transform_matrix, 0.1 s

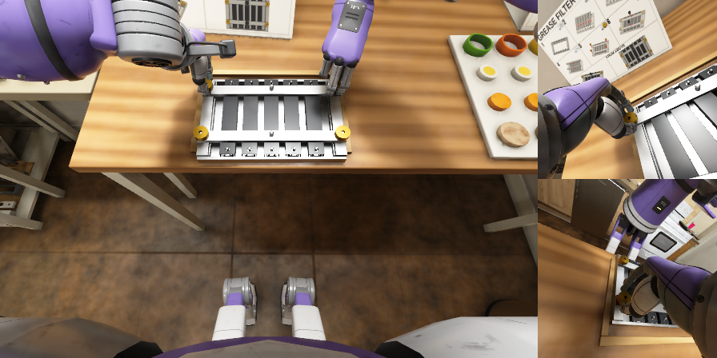R 487 -137 52, 0 0 -100, -94 34 0, 19, tips 13 29 124, 25 63 125, 6 63 125, -10 40 60. L 486 128 52, 0 1 -100, -100 -10 0, 19, tips 15 -29 124, 24 -64 125, 6 -62 125, -10 -40 60. Base. Head 0 69. Camera 132 1 434, 36 0 -93, 0 -100 0
right matrix: -0.338 -0.941 -0.001 0.487 -0.941 0.338 -0.001 -0.137 0.002 0.000 -1.000 0.052; gripper: 0.019; thumb: 0.013 0.029 0.124; index: 0.025 0.063 0.125; middle: 0.006 0.063 0.125; ring: -0.010 0.040 0.060
left matrix: 0.099 -0.995 -0.002 0.486 -0.995 -0.099 0.006 0.128 -0.006 0.002 -1.000 0.052; gripper: 0.019; thumb: 0.015 -0.029 0.124; index: 0.024 -0.064 0.125; middle: 0.006 -0.062 0.125; ring: -0.010 -0.040 0.060
base: 0.000 0.000 0.000
head: -0.001 1.200

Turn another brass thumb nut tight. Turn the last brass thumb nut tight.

right matrix: -0.710 -0.704 -0.001 0.487 -0.704 0.710 -0.001 -0.138 0.002 0.000 -1.000 0.052; gripper: 0.004; thumb: 0.018 0.047 0.119; index: 0.022 0.052 0.122; middle: 0.005 0.054 0.122; ring: -0.010 0.041 0.058
left matrix: -0.339 -0.941 -0.001 0.486 -0.941 0.339 -0.002 0.127 0.002 0.001 -1.000 0.052; gripper: 0.004; thumb: 0.016 -0.048 0.118; index: 0.023 -0.054 0.122; middle: 0.006 -0.052 0.121; ring: -0.010 -0.041 0.057
